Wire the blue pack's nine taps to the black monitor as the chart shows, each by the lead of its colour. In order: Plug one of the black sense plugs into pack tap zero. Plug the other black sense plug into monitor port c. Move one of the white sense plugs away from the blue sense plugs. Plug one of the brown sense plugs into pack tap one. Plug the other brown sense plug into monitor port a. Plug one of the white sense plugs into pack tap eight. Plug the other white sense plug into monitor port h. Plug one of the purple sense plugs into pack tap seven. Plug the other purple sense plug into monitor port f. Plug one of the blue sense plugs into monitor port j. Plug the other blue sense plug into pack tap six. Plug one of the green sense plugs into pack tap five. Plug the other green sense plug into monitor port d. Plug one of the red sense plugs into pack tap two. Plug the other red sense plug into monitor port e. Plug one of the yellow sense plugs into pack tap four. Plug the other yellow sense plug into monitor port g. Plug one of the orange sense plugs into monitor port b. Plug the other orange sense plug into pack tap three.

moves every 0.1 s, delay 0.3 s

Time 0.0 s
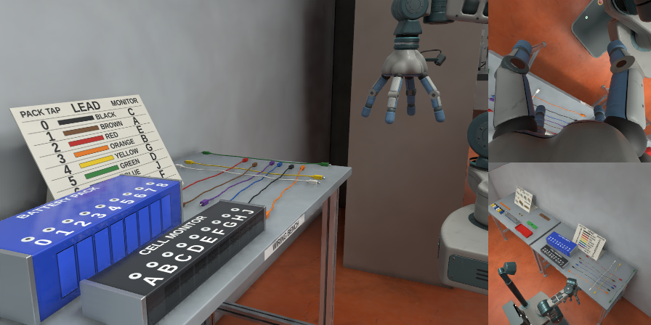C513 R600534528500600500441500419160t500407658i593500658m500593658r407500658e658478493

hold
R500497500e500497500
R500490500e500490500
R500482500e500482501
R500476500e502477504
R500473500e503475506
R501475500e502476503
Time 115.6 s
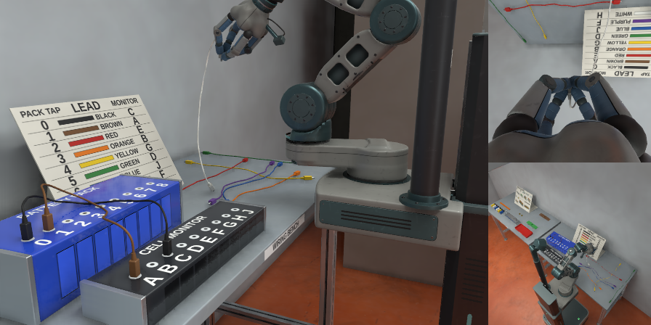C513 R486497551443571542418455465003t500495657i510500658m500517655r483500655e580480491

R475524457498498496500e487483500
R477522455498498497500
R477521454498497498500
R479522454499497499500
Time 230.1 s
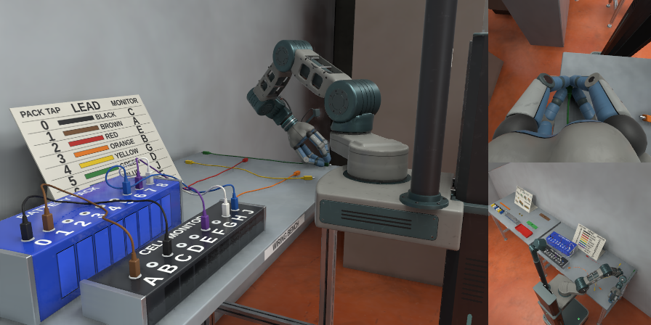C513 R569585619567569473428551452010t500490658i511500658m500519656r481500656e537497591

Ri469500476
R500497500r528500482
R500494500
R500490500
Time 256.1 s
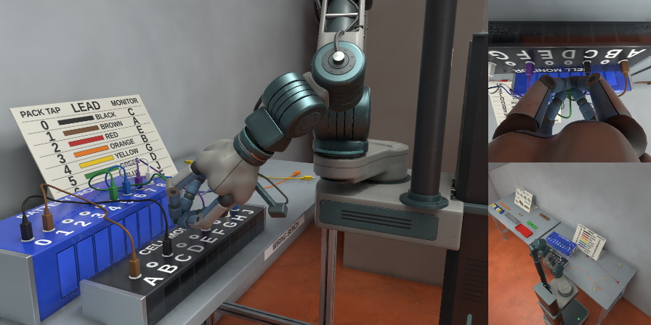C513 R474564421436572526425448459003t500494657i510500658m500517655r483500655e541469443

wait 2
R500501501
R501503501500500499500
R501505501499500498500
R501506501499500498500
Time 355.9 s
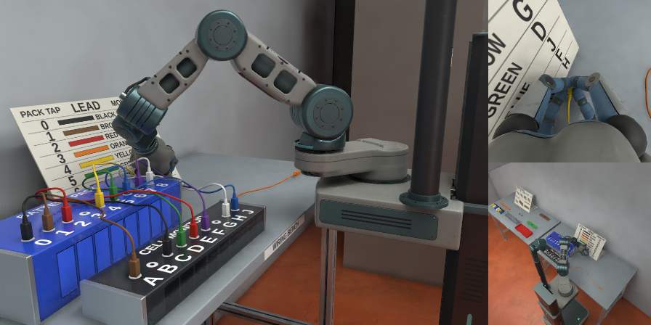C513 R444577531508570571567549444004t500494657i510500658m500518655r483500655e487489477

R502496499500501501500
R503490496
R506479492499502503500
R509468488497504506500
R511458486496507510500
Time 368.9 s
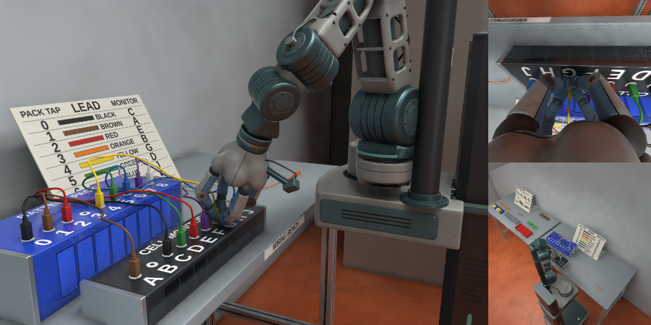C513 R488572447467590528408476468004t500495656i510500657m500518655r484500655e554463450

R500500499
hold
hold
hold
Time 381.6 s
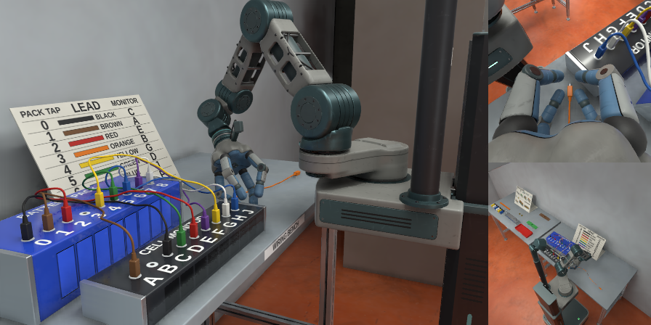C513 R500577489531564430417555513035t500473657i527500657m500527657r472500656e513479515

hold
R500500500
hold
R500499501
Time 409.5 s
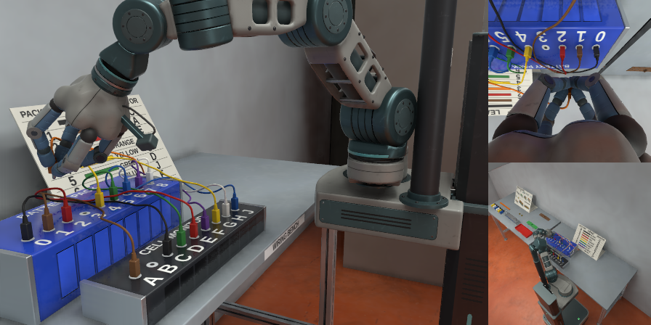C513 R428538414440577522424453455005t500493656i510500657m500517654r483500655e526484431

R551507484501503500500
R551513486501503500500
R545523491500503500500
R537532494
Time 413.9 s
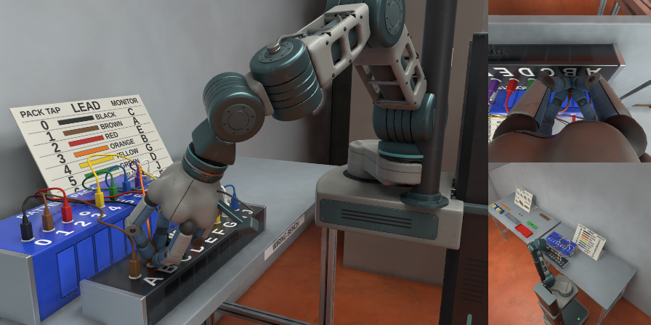C513 R466571403458588523412467465005t500493656i510500657m500517654r483500655e545485423

hold
hold
hold
hold
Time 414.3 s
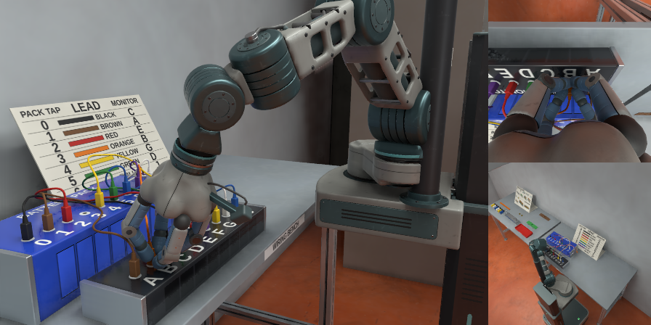C513 R466572403465592519410473466005t500493656i510500657m500517654r483500655e541484426

hold
hold
hold
R501506499500500498500
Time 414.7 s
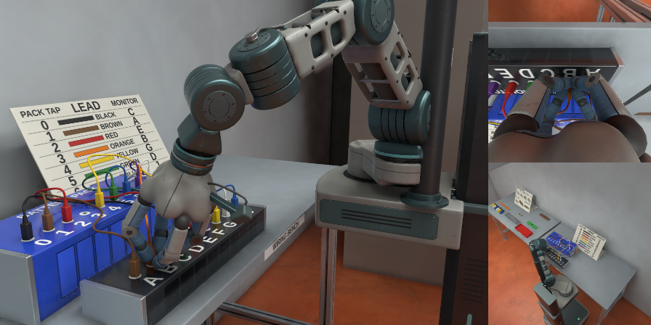C513 R466572403465592519410473466005t500493656i510500657m500517654r483500655e541484426

hold
hold
hold
hold
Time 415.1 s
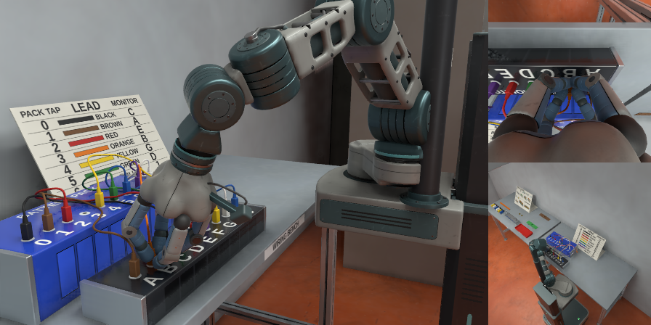C513 R466572403466592519410473467005t500493656i510500657m500517654r483500655e541484426

hold
hold
hold
hold
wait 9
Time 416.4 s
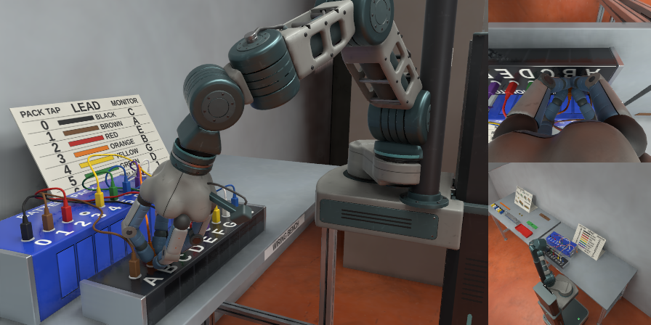C513 R466572403466592519410473467005t500493656i510500657m500517654r483500655e541484426

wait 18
R499500500500500500500
hold
R500501499
R500501499
R500500500500500500500
hold
hold
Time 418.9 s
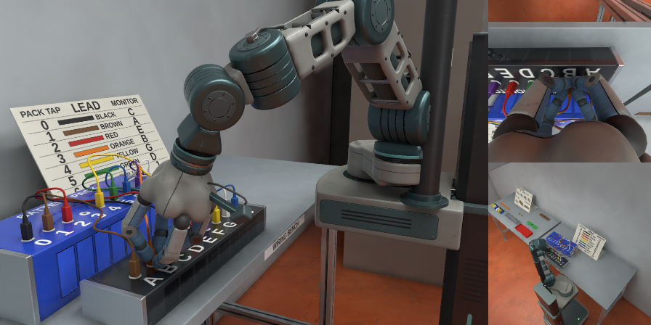C513 R466572403465592519410473467005t500493656i510500657m500517654r483500655e541484426

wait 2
R500502500500500499500t500516489i473500481m500477487r523500486
R501505500499499498500t500502496i490500492m500489496r511500495
R501506500499499497500t500489500i507500499m500501502r499500501
Rt500486502i511500501m500504503r495500503
R499506500t500488502i510500501
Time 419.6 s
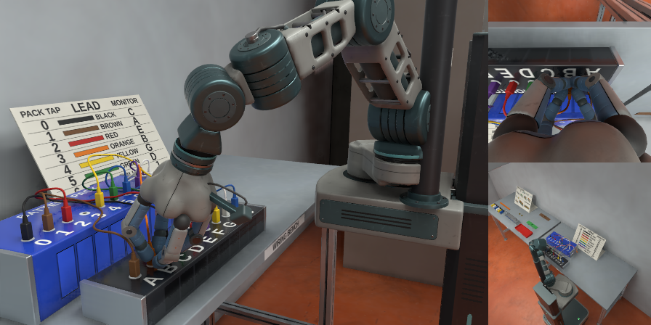C513 R466572403465592519410473467005t500493656i510500657m500517654r483500655e541484426

Rt500491503i511500503m500503502r496500502
Rt500490503i511500503
Rt500489504i512500504
R501503500t500488504i513500504
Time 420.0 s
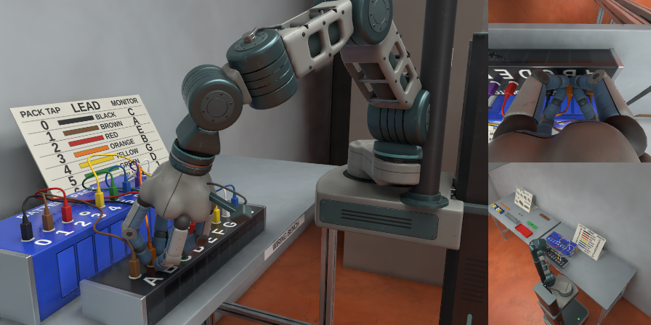C513 R466572403467593518410474466015t500486655i513500655m500521657r479500657e541484427

R502502500t500485504i516500504m500504500r498500500
R505499498t500485505i516500505
R509495496t500486504i515500504m500504500r499500499
R515489493t500489503i512500504r500500499
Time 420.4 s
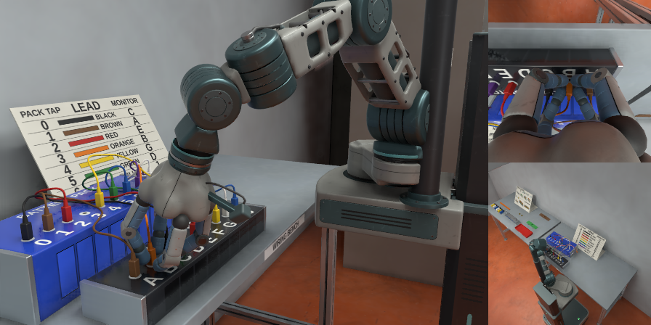C513 R466572403467593518410474466019t500483655i517500655m500521658r477500658e541484427

R520484491t500490501i511500502m500505500r497500499
R518475496500498500500t500496499i504500499m500507500r493500500
R512469504499496499500t500501498i499500498r493500500
R504462515498493497500t500504498i496500498m500503500
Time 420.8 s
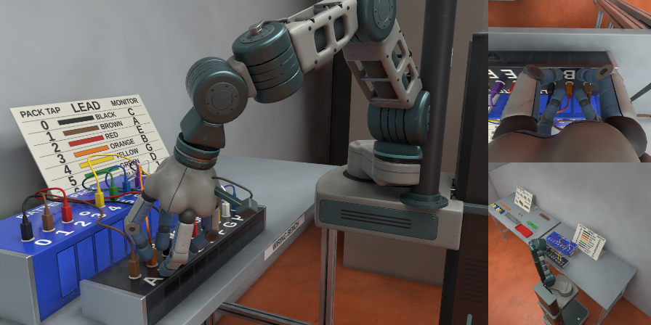C513 R469569401467593518409475466037t500469659i531500659m500525658r476500657e543482427

R497457524498488496500
R493455531498484496500
R492458535498483495500e508483533
R492464540498482494500e506486532
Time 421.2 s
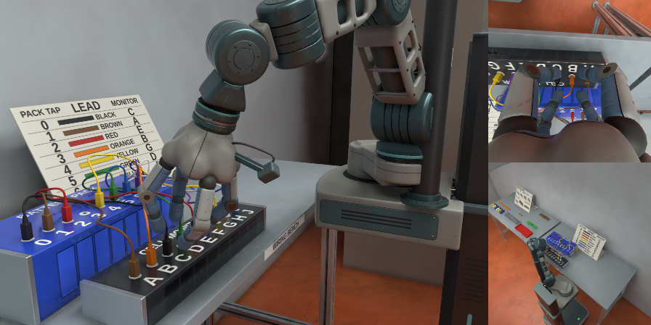C513 R475556402468593514411475461046t500467658i534500658m500531658r470500657e550475432

R492469544498481495500e504488531
R491475549498482496500
R492479551499483496500
R494483552500483497500
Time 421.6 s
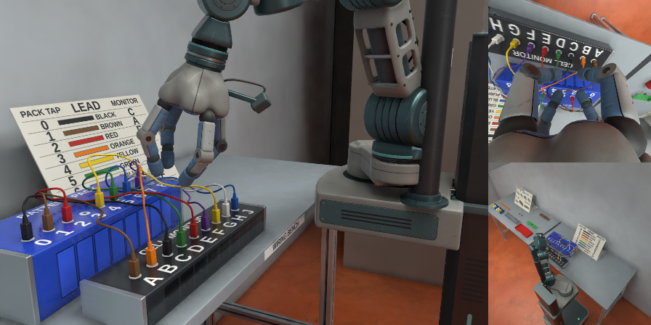C513 R472539416471596504423479440044t500468657i532500658m500531658r469500657e553467446

R496487553500483499500
R498490554499483500500
R498494555499483501500
R497499555499483501500
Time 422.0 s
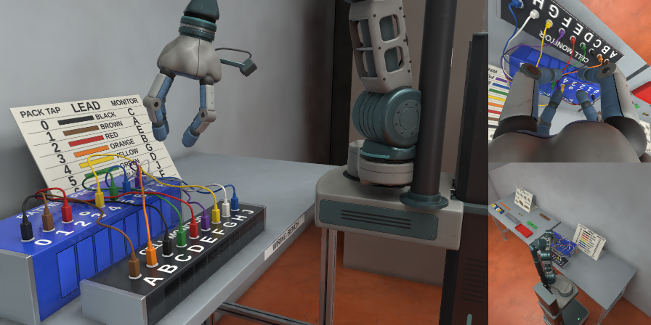C513 R469529437476597495440482422044t500468657i532500658m500531658r469500657e555463458

R497504555499483502500
R496509555498483503500
R496513554497482503500
R495517552496482504500
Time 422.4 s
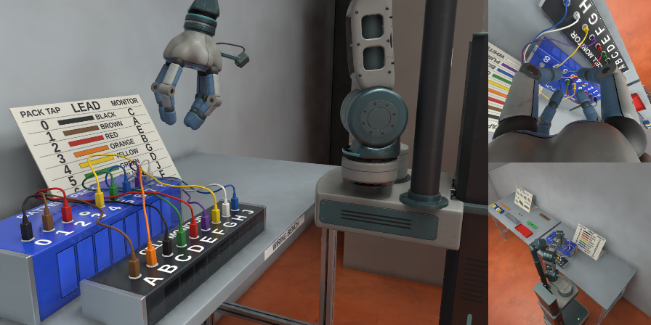C513 R468526460476596489463480409044t500468657i532500658m500531658r469500657e555461465

R494521550495482504500
R494527547494482505500
R492533543494482506500
R491538537494483506500e467515542
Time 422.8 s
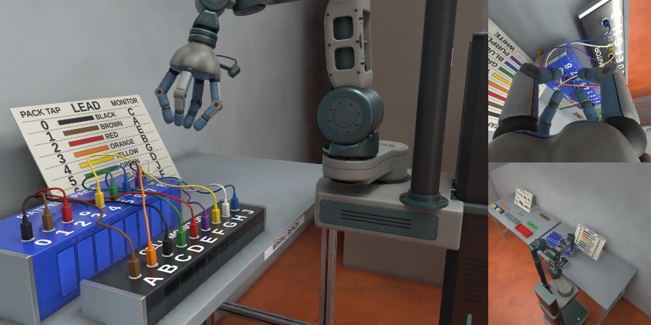C513 R467532483476595479489475404044t500468657i532500658m500531658r469500657e546461473

R490540530493484506500e468519544
R490539522494486506500e472519540
R489536517496490505500e477519531
R491529510497493503500
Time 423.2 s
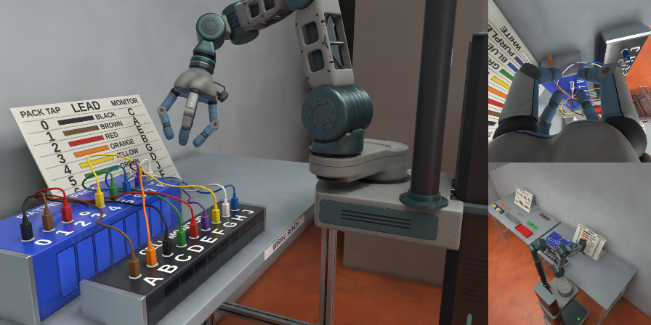C513 R463545501476590464517467407044t500468657i532500658m500531658r469500657e532465490

R493522506499496502500
R494515504
R497509501500500501500
hold
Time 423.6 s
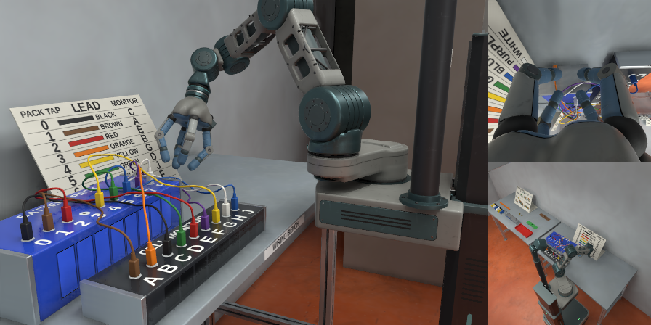C513 R459560508477585453535462414044t500468657i532500658m500531658r469500657e522473505

R500501500500500500500
hold
hold
R495505499t500502500i497500500m500497500r502500500
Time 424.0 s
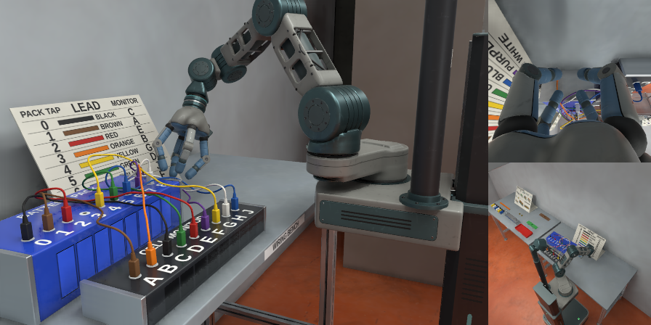C513 R457565509477585452537462415044t500468657i532500658m500531658r469500657e519475508

R490511497t500505500i494500500m500494500r505500500
R488515496500499500500
R488514497t500505500i495500500r504500500
R489514497500499500500t500503499i495500498m500495498r504500499
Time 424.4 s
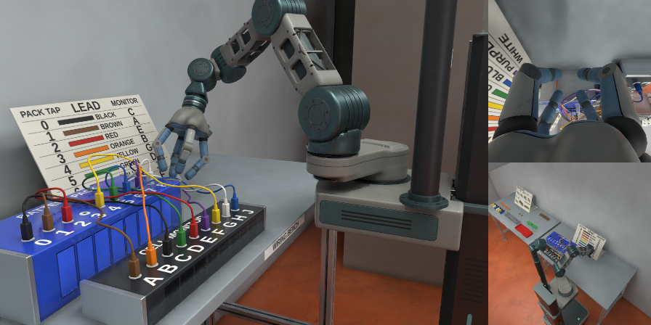C513 R457565509477585452537462415043t500469657i532500658m500531658r469500657e519476508

R489514497t500507497i489500495m500488495r511500496
R488514496t500501500i499500500m500499500r501500500
R488513496500499500500i502500501m500503501r499500501
R488513496
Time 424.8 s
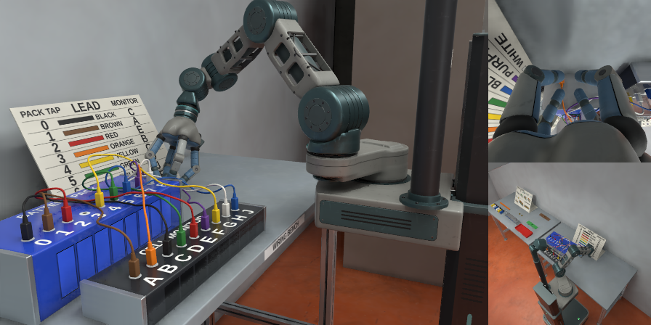C513 R452572507478585451538462416032t500474657i525500658m500525658r474500657e514480510

R489514496
R492512494
R494508491
R496505490
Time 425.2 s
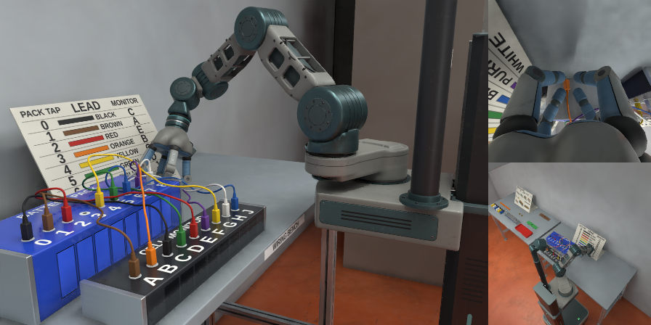C513 R447578506479585451539461417029t500476657i524500657m500524657r476500657e509484511

R497502491
R497501493
R497501494
hold
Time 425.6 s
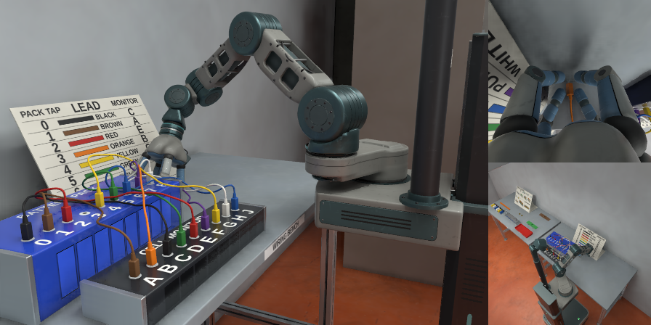C513 R444582502479585451539461416030t500476657i525500657m500525657r476500657e506486510

hold
hold
R499499501500494501500t500497500i503500500m500503500r497500500
R498499501500488501500t500495500i504500500m500505500r496500500
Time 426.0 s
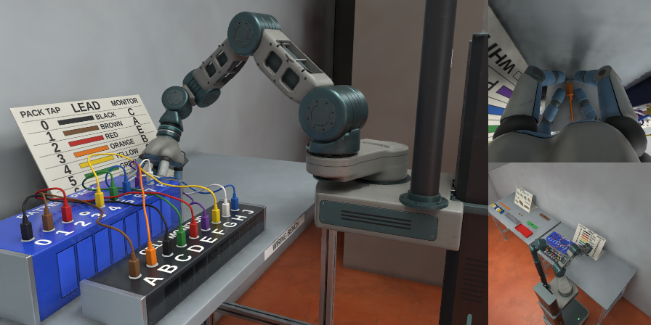C513 R442582500479585451539461416030t500476657i525500657m500525657r476500657e506486509

R497500502500486500500t500496500r496500500
R497500501500486500500
R497499501500486500500m500501500
R498499501500487500500
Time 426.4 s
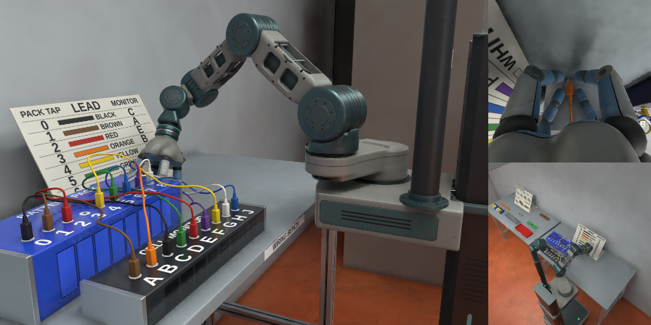C513 R442582500482584450546462420035t500473657i527500657m500527657r474500657e504487510

R499500501500491500500m500499500
hold
hold
hold
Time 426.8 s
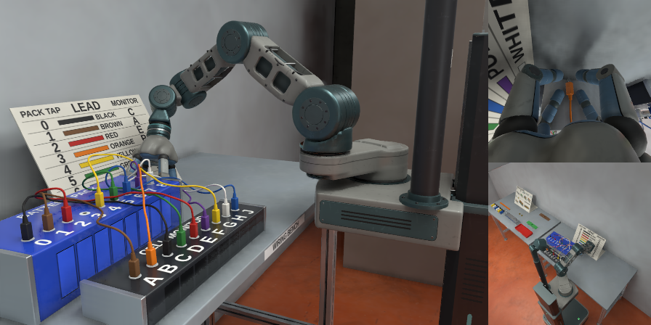C513 R441581501493585447561462431039t500471657i528500657m500530657r472500657e498491514

R500500498500500500500
Rr498500500
Rr498500501
R500500498499500500500
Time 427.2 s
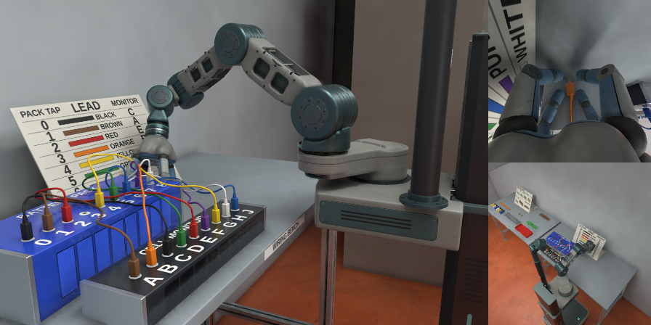C513 R441582501494585447564462433039t500471657i528500657m500529657r472500657e497492515

R501500496497500500500
R501500496496499500500
R501500496497499501500r497500501
hold
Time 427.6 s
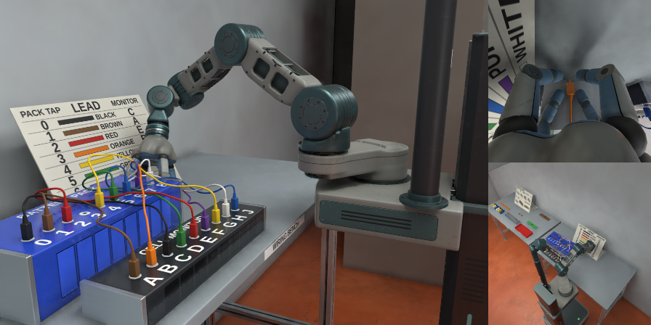C513 R441582501494584446563461433039t500471657i528500657m500529657r471500657e497492516

hold
Rt500504500i496500500m500496500r503500501
R500500497
Rt500504500m500496500r504500500
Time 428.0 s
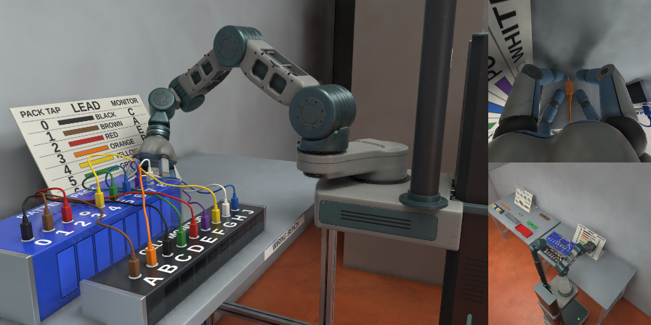C513 R441582500494582443564459435039t500471657i528500657m500529657r473500657e497493517

Rt500504500i496500500m500495500r504500500
Rt500504500i496500500r504500500
Rt500504500i496500500m500495500r504500500
Rt500505500i496500500m500495500r504500500
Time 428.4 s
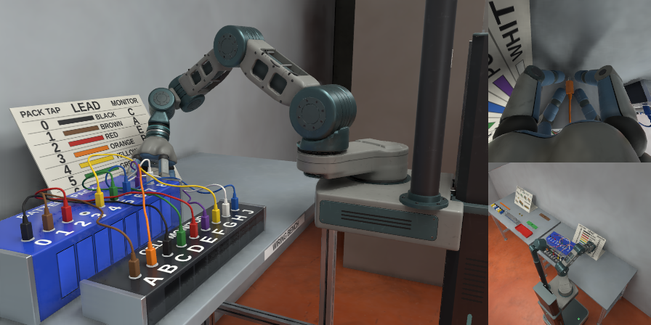C513 R441581500494582443564459435031t500475657i525500657m500525657r477500657e497493517

Rt500505500i496500500m500495500r504500500
Rt500505500i496500500m500495500r504500500
Rt500505500i496500500m500495500r504500500
Rt500505500i496500500m500495500r505500500
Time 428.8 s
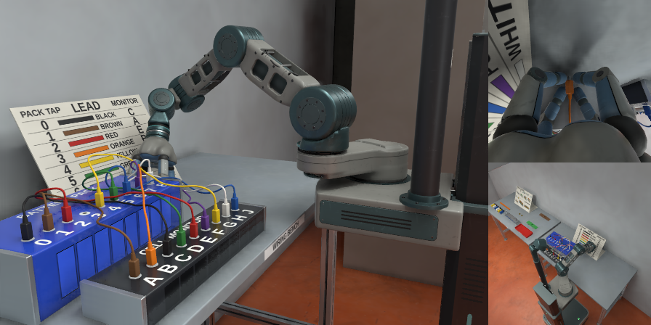C513 R441582499494582442564459435022t500480657i521500657m500520657r481500657e497493517

Rt500502499i498500499m500497499r503500499
Rt500509494i485500492m500484491r515500491
Rt500517489i474500483m500473481r526500482
Rt500520487i469500479m500468477r530500478
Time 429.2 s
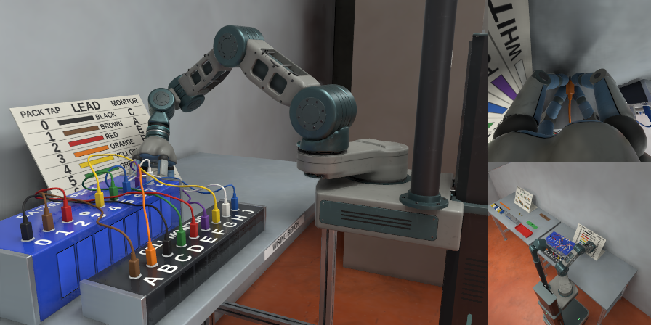C513 R441582499494582443564459435013t500485658i518500658m500516658r485500658e497493517

Ri471500480m500470479r528500481
Rt500518489m500471480r527500481
R500500501
hold
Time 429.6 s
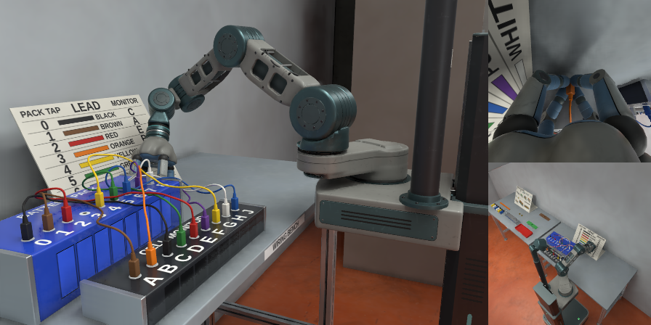C513 R441582499494582443564459435007t500487656i515500656m500513656r489500655e497493517

hold
hold
hold
hold
hold
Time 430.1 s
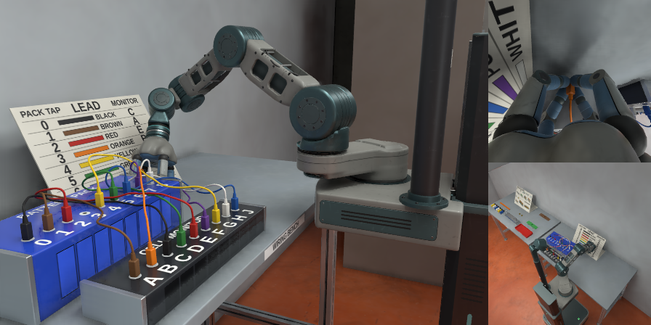C513 R441582500494582443564459435006t500487655i514500656m500513656r489500655e497493517

R500499501
R500497501
R500494501
R501489501
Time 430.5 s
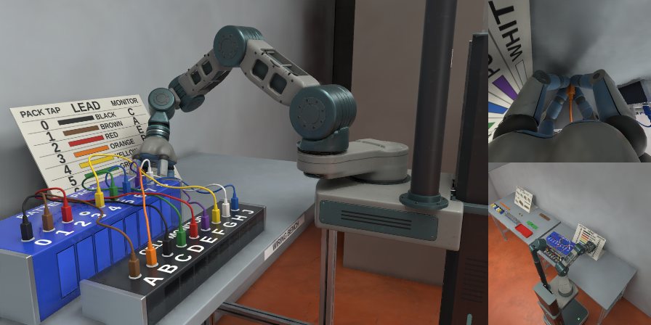C513 R441582500494582443564459435006t500487655i514500656m500513656r489500655e497493517

R501486502
R500484503
R500486503
R500493502
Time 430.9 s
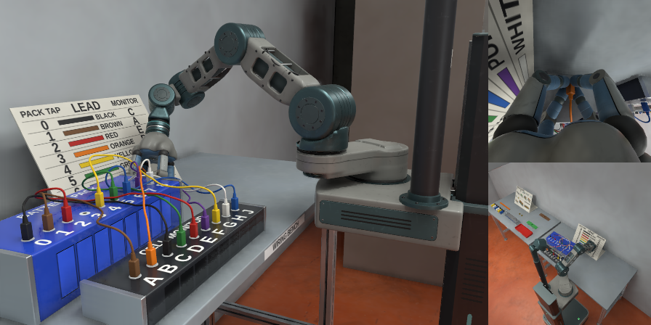C513 R441578500494582443564459435006t500488655i514500656m500513656r489500655e497491517

R500498500m501471479r526500482
hold
hold
hold
